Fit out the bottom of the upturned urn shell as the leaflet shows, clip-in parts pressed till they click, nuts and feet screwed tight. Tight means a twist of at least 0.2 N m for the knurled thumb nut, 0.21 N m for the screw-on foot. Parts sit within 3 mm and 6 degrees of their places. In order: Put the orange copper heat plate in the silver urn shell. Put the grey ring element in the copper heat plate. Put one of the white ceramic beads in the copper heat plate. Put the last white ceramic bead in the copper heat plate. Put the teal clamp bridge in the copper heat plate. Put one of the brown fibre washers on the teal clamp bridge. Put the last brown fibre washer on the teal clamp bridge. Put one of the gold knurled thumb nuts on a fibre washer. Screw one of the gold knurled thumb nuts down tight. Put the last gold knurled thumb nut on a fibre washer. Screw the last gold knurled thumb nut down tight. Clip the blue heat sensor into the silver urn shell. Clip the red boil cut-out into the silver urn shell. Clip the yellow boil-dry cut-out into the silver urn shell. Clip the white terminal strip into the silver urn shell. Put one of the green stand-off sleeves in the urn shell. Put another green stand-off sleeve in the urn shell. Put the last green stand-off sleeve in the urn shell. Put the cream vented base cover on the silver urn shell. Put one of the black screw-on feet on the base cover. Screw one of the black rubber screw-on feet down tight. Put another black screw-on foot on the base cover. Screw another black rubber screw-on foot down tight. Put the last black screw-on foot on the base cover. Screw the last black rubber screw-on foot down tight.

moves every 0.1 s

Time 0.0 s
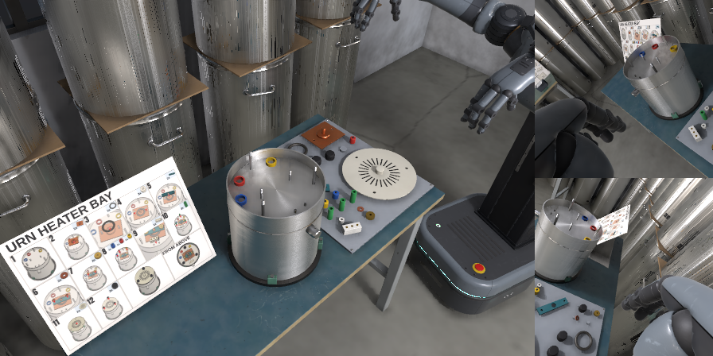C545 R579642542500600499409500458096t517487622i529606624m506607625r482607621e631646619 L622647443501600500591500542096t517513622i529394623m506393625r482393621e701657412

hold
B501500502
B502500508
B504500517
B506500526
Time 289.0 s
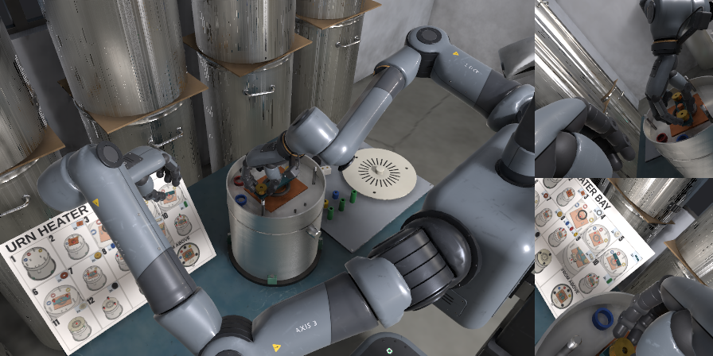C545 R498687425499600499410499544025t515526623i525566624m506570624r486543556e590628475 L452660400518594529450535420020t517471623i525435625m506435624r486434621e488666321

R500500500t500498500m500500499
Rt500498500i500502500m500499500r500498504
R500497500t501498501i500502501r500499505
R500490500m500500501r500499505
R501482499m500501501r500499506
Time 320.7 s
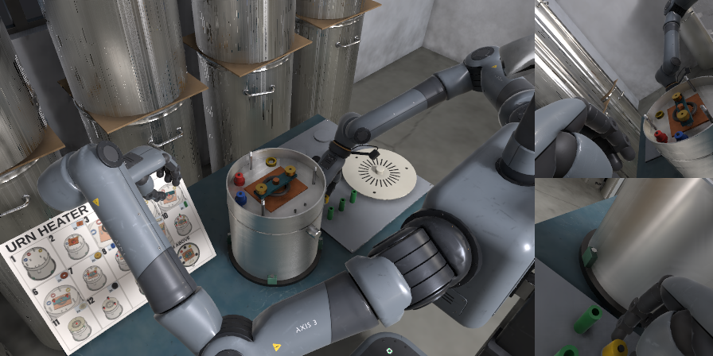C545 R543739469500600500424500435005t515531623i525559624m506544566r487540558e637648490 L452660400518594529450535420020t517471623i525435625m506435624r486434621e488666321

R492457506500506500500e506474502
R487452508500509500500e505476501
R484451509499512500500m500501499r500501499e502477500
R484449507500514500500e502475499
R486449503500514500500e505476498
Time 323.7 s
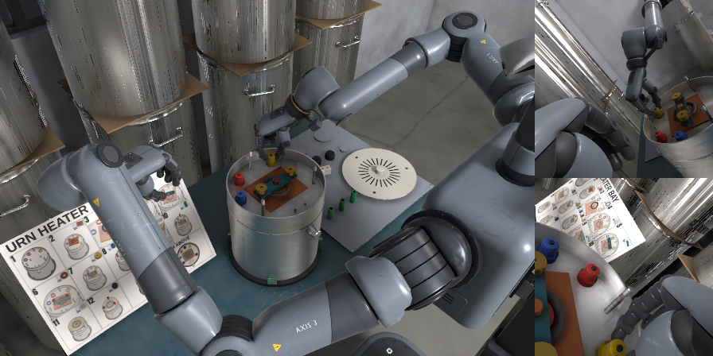C545 R503690457500600500400500507006t518530623i525559624m506545563r486543557e613625486 L452660400518594529450535420020t517471623i525435625m506435624r486434621e488666321

R500505500
R501506500
R501507500
R501507500500500499500
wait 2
R500504500
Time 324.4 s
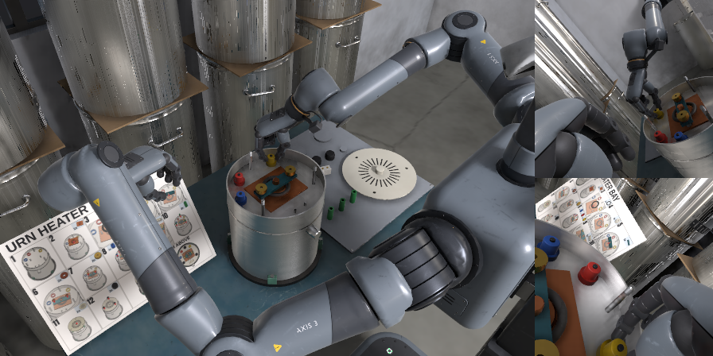C545 R503691457499600500400499506005t517530623i525559624m506545563r486543557e613624486 L452660400518594529450535420020t517471623i525435625m506435624r486434621e488666321

R500502500t502513496i499487495
R501501500t501505499i500496499
Rt500499500i500501500
Ri500501500
R500502500t500498500i500501500
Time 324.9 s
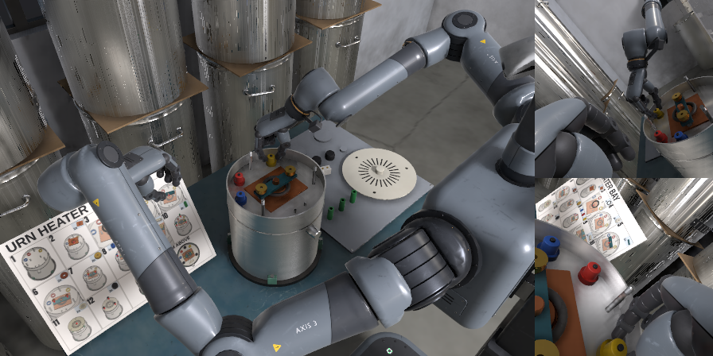C545 R503691457500600500400500506008t517529623i525562625m506545563r486543557e613624486 L452660400518594529450535420020t517471623i525435625m506435624r486434621e488666321

Rt500498500i500502500
Rt500496500i500503500
hold
Ri500504500m500499503r500499502
Rt500500501m500499507r500498506
R500498500m500498507r500497507
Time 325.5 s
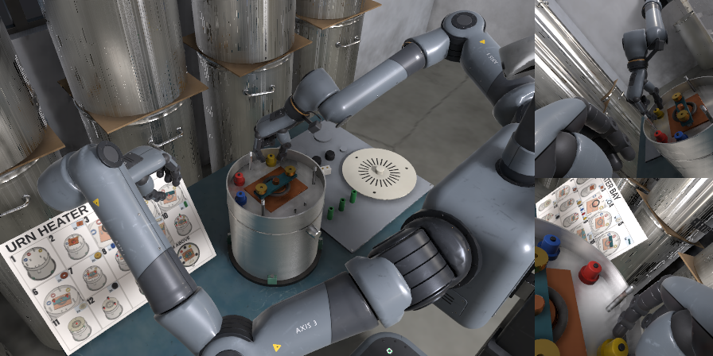C545 R503691457500600500400500506014t517525623i525566625m506544566r487542559e613624486 L452660400518594529450535420020t517471623i525435625m506435624r486434621e488666321

R500489500i500501500m500500507r500498506
R502480501t500498500i500503500m500500505r500500504
R511474507500499500500t500492499i501508500r500500503
R522475516500497500500t500487499i501513500
R532486526500495500500t500484500i501515500m500500501
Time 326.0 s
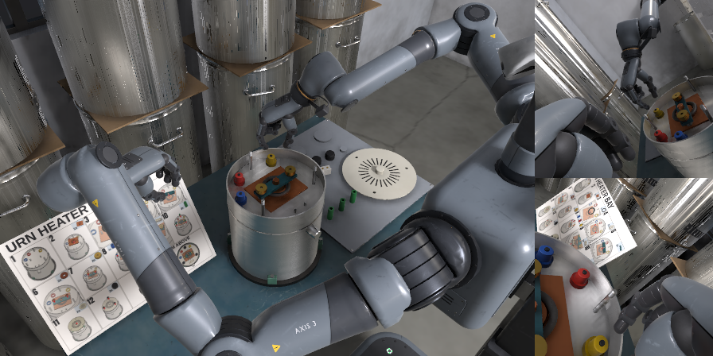C545 R508681461500600500400500504024t517519623i526574625m506543574r487540566e619620487 L452660400519594529450535420020t517471623i525435625m506435624r486434621e488666321

R538500533500494500500e543497505
R535513537499494500500e538501503
R528522539499494499500t500498500
R521529539500494499500
R516533538500494500500
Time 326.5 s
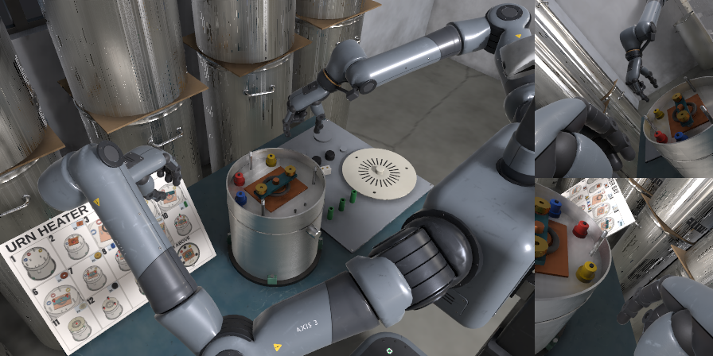C545 R525689481500600500400500493040t517507624i527584625m506543575r487540566e638622488 L452660400518594529450535420020t517471623i525435625m506435624r486434621e488666321

R514535539500494500500
R514536539500494500500
R516538535501494500500
R518540531501494500500e501516502
R520542526500494500500
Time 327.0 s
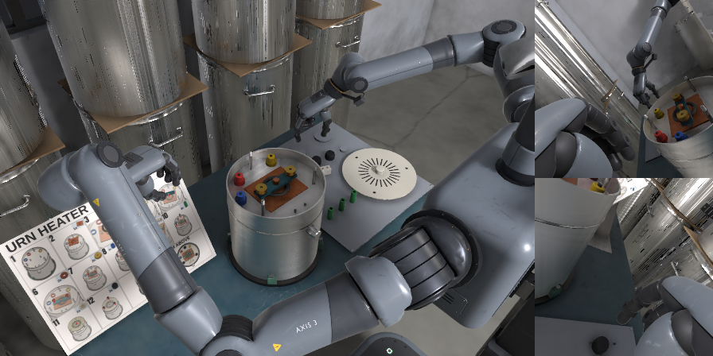C545 R534709500500600500402500481040t517508624i527585625m506543575r487540566e640632490 L452660400518594529450535420020t517471623i525435625m506435624r486434621e488666321

R521544522500494500500
R521544515501494500500
R520541510501494500500
R516532505
R511521502500498500500
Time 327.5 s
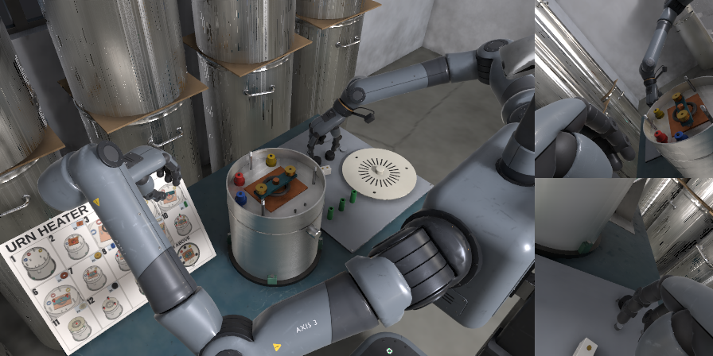C545 R544732508500600500404500471040t517508624i527585625m506543575r487540566e642644490 L452660400518594529450535420020t517471623i525435625m506435624r486434621e488666321

R506510500
hold
hold
R499506496e495500501
R498514493e495502500
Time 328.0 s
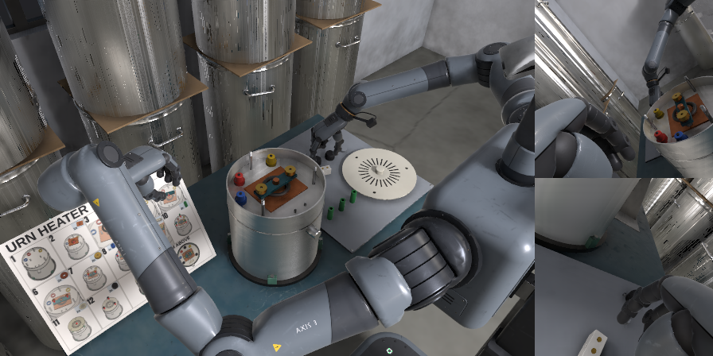C545 R546736507500600500404500471040t517508624i527585625m506543575r487540566e642645490 L452660400518594529450535420020t517471623i525435625m506435624r486434621e488667321

R498520493
R498523495
R500521497
R500515499501500500500
R500508500
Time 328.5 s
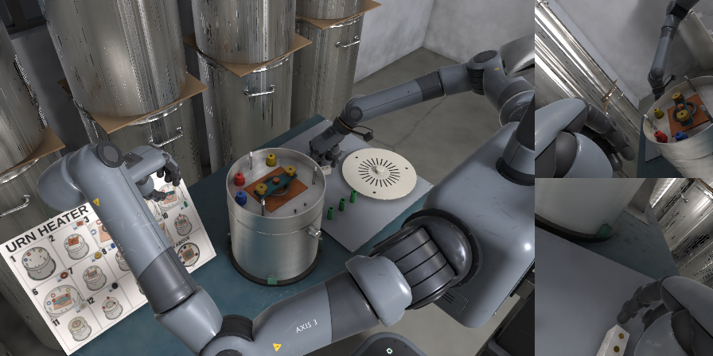C545 R545746505500600500404500471040t517508624i527585625m506543575r487540566e639651489 L452660400518594529450535420020t517471623i525435625m506435624r486434621e488666321

hold
hold
Rt500502500i500497500
Rt500504500i499495500
hold
Rt500503500i499495500
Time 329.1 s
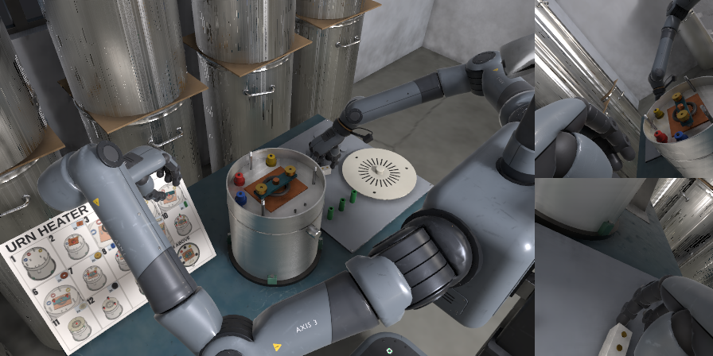C545 R545747505500600500404500471035t517510624i527580625m506543575r487540566e639651489 L452660400518594529450535420020t517471623i525435625m506435624r486434621e488666321

Rt500502500i499495500
Rt500502500i500495500
Rt500499500i500499500
Rt501507499i500493499m500500499r500500499
Rt501516498i499486497m500500497r500500497
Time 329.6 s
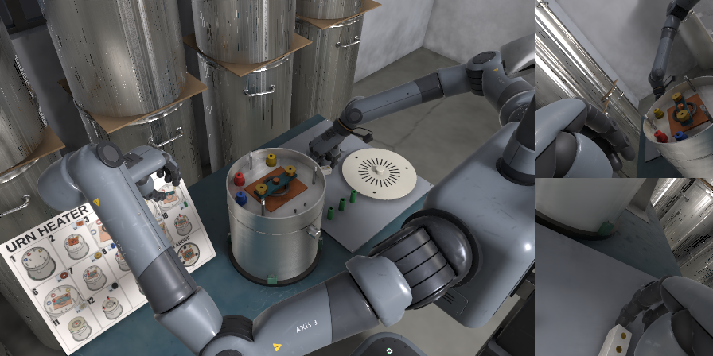C545 R545747505500600500404500471032t517512624i526576625m506543574r487540566e639651489 L452660400518594529450535420020t517471623i525435625m506435624r486434621e488666321

Rt501521497i498480496
Rm500500497r500500497
Rt503522497i498478495m500500497r500500497
Rm500500497
Rt505522497m500500497r500500497
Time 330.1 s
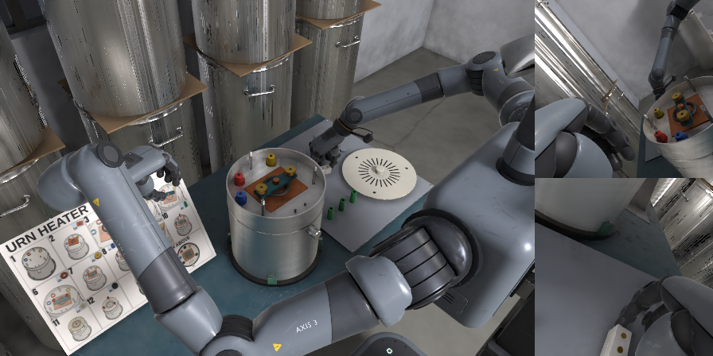C545 R545747505500600500404500471030t514513623i526575625m506544569r487540561e639651489 L452660400518594529450535420020t517471623i525435625m506435624r486434621e488666321

Rm500500497r500500497
R500498500
R500489500m500500497r500501498
R499478500
R493467502500499500500e501483502
